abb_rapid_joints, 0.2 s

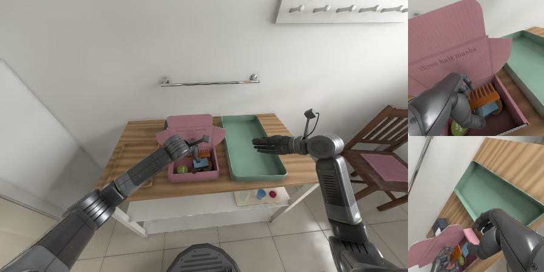R joints 12 34 12 118 60 -82 96, 470 -263 220, 35 89 -29, 61 -45 -65, 37, tips 15 21 124, 21 73 125, 4 73 125, -12 74 122, -28 76 109. L joints 47 18 -57 101 23 -77 71, 506 -21 111, 1 -35 -94, -100 -5 0, 27, tips 16 -19 107, 16 -76 108, 6 -45 63, -10 -43 56, -22 -41 51. Torso joints 316. Base. Head -5 42. Camera 87 -9 632, 72 -6 -69, -9 -100 0
T_ROB_R: MoveAbsJ [11.9,33.5,12.1,118.0,60.4,-82.2,96.4], vmax, fine, tool0;
T_ROB_R: g_MoveTo 37.4;
T_ROB_R: Set_thumb [15.1,20.9,124.0];
T_ROB_R: Set_index [21.0,73.1,125.3];
T_ROB_R: Set_middle [4.1,73.5,125.2];
T_ROB_R: Set_ring [-12.4,73.8,121.7];
T_ROB_R: Set_little [-27.7,76.1,109.4];
T_ROB_L: MoveAbsJ [46.9,17.9,-56.7,100.5,23.0,-76.7,71.3], vmax, fine, tool0;
T_ROB_L: g_MoveTo 26.7;
T_ROB_L: Set_thumb [16.0,-18.6,106.9];
T_ROB_L: Set_index [16.3,-75.9,107.9];
T_ROB_L: Set_middle [6.4,-44.7,62.7];
T_ROB_L: Set_ring [-10.0,-43.2,55.7];
T_ROB_L: Set_little [-21.7,-41.5,50.9];
Set_torso [315.7];
Set_base [0.0,0.0,0.0];
Set_head [-5.0,42.0];

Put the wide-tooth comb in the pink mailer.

T_ROB_R: MoveAbsJ [11.9,33.5,12.1,118.1,60.4,-82.1,96.4], vmax, fine, tool0;
T_ROB_R: g_MoveTo 37.7;
T_ROB_R: Set_thumb [15.2,20.1,124.1];
T_ROB_R: Set_index [20.9,72.8,125.3];
T_ROB_R: Set_ring [-12.5,74.0,121.7];
T_ROB_R: Set_little [-27.6,75.9,109.4];
T_ROB_L: MoveAbsJ [47.2,17.2,-57.0,99.3,24.0,-74.6,69.4], vmax, fine, tool0;
T_ROB_L: g_MoveTo 11.2;
T_ROB_L: Set_thumb [16.9,-23.6,105.5];
T_ROB_L: Set_index [17.1,-70.8,106.1];
T_ROB_L: Set_middle [6.4,-44.7,63.4];
T_ROB_L: Set_ring [-10.1,-43.5,55.4];
T_ROB_L: Set_little [-21.3,-41.5,50.9];
Set_base [-0.1,0.0,0.0];
Set_head [-5.1,41.8];
